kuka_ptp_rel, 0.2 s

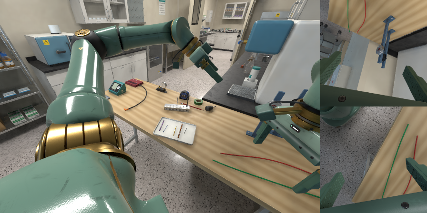R joints 120 -6 -97 74 -101 106 -110, 446 97 228, 0 0 -100, 43 90 0, 110. L joints -4 109 21 97 -57 62 126, 525 383 334, 55 -54 -64, 68 73 -4, 110. Torso joints 300. Camera 122 78 502, 38 72 -57, 88 -47 0

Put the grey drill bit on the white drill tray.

R: PTP_REL {A1 -0.02, A2 0.02, A3 0.01, A4 0.11, A5 -0.02, A6 -0.04, A7 0.12}
L: PTP_REL {A1 4.25, A2 -3.89, A3 -5.99, A4 0.78, A5 12.52, A6 -15.51, A7 -4.39}
